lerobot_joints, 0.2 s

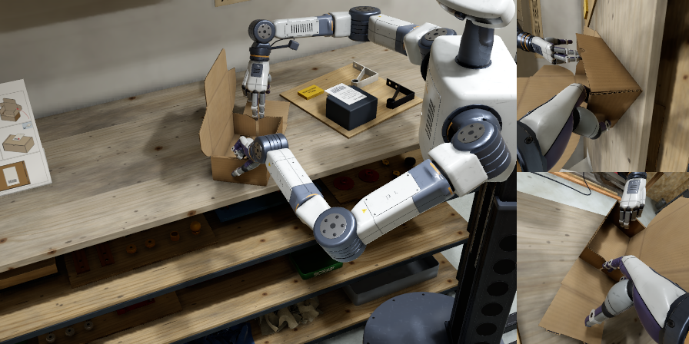R joints 70 62 -67 81 102 -81 -61, 547 -377 85, -5 -21 -98, 21 95 -21, 96, tips 15 -12 123, 24 106 124, 6 106 125, -10 40 66, -22 39 60. L joints 59 17 -70 88 52 -45 -46, 612 -92 43, 65 -9 -76, 14 99 0, 10, tips 14 -33 124, 23 -58 124, 6 -58 123, -11 -43 55, -22 -42 51. Torso joints 693. Base. Camera 462 1326 1121, 5 -79 -61, -100 -4 -3
{"right_j1.pos": 70.2, "right_j2.pos": 61.9, "right_j3.pos": -67.4, "right_j4.pos": 81.3, "right_j5.pos": 101.8, "right_j6.pos": -81.2, "right_j7.pos": -61.2, "right_grip.pos": 100, "right_thumb_x.pos": 14.9, "right_thumb_y.pos": -12.0, "right_thumb_z.pos": 123.0, "right_index_x.pos": 23.7, "right_index_y.pos": 105.9, "right_index_z.pos": 124.2, "right_middle_x.pos": 6.1, "right_middle_y.pos": 106.1, "right_middle_z.pos": 125.3, "right_ring_x.pos": -10.0, "right_ring_y.pos": 40.3, "right_ring_z.pos": 66.3, "right_little_x.pos": -21.5, "right_little_y.pos": 38.8, "right_little_z.pos": 60.2, "left_j1.pos": 59.0, "left_j2.pos": 16.9, "left_j3.pos": -70.4, "left_j4.pos": 87.9, "left_j5.pos": 52.2, "left_j6.pos": -45.1, "left_j7.pos": -45.6, "left_grip.pos": 11, "left_thumb_x.pos": 14.0, "left_thumb_y.pos": -32.7, "left_thumb_z.pos": 123.9, "left_index_x.pos": 23.0, "left_index_y.pos": -57.5, "left_index_z.pos": 123.8, "left_middle_x.pos": 5.8, "left_middle_y.pos": -58.2, "left_middle_z.pos": 123.5, "left_ring_x.pos": -11.0, "left_ring_y.pos": -43.5, "left_ring_z.pos": 55.1, "left_little_x.pos": -22.1, "left_little_y.pos": -41.9, "left_little_z.pos": 50.9, "t1.pos": 692.9, "forward.pos": 0.0, "left.pos": 0.0, "turn_left.pos": 0.0}

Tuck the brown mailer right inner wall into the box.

{"right_j1.pos": 70.5, "right_j2.pos": 64.5, "right_j3.pos": -65.7, "right_j4.pos": 78.6, "right_j5.pos": 104.0, "right_j6.pos": -84.0, "right_j7.pos": -65.8, "right_grip.pos": 100, "right_thumb_x.pos": 14.8, "right_thumb_y.pos": -12.0, "right_thumb_z.pos": 123.4, "right_index_x.pos": 23.8, "right_index_y.pos": 106.2, "right_index_z.pos": 124.2, "right_middle_x.pos": 6.0, "right_middle_y.pos": 106.2, "right_middle_z.pos": 125.3, "right_ring_x.pos": -10.1, "right_ring_y.pos": 40.4, "right_ring_z.pos": 66.3, "right_little_x.pos": -21.3, "right_little_y.pos": 38.8, "right_little_z.pos": 60.1, "left_j1.pos": 58.7, "left_j2.pos": 16.6, "left_j3.pos": -70.7, "left_j4.pos": 86.9, "left_j5.pos": 52.6, "left_j6.pos": -44.7, "left_j7.pos": -46.2, "left_grip.pos": 9, "left_thumb_x.pos": 14.0, "left_thumb_y.pos": -33.9, "left_thumb_z.pos": 123.6, "left_index_x.pos": 23.0, "left_index_y.pos": -57.5, "left_index_z.pos": 123.8, "left_middle_x.pos": 5.8, "left_middle_y.pos": -58.1, "left_middle_z.pos": 123.5, "left_ring_x.pos": -10.0, "left_ring_y.pos": -43.5, "left_ring_z.pos": 56.0, "left_little_x.pos": -21.4, "left_little_y.pos": -41.9, "left_little_z.pos": 51.0, "t1.pos": 692.5, "forward.pos": 0.0, "left.pos": 0.0, "turn_left.pos": 0.0}
